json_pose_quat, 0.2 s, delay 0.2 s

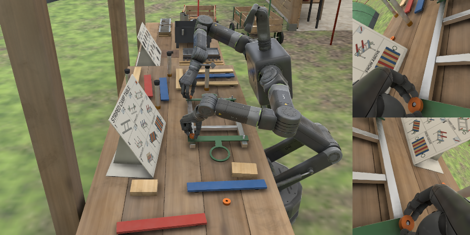R 442 1 859, 0 0 -100, 66 75 0, 20, tips 15 28 124, 23 64 125, 6 63 125, -10 43 56, -22 42 51. L 448 382 860, 0 0 -100, -62 78 0, 21, tips 15 -29 124, 23 -65 125, 6 -64 125, -10 -43 56, -22 -42 51. Base. Camera 540 1693 1717, -1 -86 -51, -100 2 -1
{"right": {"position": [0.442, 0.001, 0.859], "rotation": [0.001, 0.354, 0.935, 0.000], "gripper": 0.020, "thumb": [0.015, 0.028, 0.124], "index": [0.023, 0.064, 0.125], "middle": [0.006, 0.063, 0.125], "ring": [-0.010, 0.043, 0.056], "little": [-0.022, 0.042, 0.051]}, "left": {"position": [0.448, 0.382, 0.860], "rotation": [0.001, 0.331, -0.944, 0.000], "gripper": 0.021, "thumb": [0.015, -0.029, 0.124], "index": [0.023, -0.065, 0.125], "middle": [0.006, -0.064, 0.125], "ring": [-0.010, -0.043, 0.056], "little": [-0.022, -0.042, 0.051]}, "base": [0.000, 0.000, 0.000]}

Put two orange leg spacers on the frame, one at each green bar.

{"right": {"position": [0.442, 0.000, 0.851], "gripper": 0.005, "thumb": [0.016, 0.037, 0.122], "index": [0.023, 0.059, 0.124], "middle": [0.006, 0.059, 0.124], "little": [-0.021, 0.042, 0.052]}, "left": {"position": [0.448, 0.382, 0.850], "gripper": 0.006, "thumb": [0.015, -0.038, 0.122], "index": [0.023, -0.060, 0.124], "middle": [0.006, -0.060, 0.123], "ring": [-0.011, -0.042, 0.056], "little": [-0.021, -0.041, 0.052]}}
